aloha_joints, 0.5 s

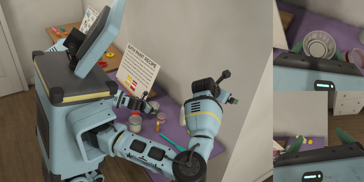R joints 106 66 -74 114 66 -63 -140, 559 -309 486, 80 17 -58, 21 -98 1, 110. L joints 37 27 -56 84 -18 -50 -106, 561 198 24, 82 6 -56, 7 -100 -1, 79. Torso joints 500. Base. Camera -165 -832 1127, 39 69 -61, 87 -49 0
[0.645, 0.473, -0.978, 1.474, -0.306, -0.880, -1.858, 0.72, 1.845, 1.158, -1.294, 1.984, 1.151, -1.097, -2.448, 1.00, 0.500, 0.000, 0.000, 0.000]

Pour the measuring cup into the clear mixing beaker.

[0.645, 0.474, -0.978, 1.474, -0.306, -0.880, -1.857, 0.72, 1.845, 1.158, -1.294, 1.984, 1.151, -1.098, -2.448, 1.00, 0.500, 0.000, 0.000, 0.000]
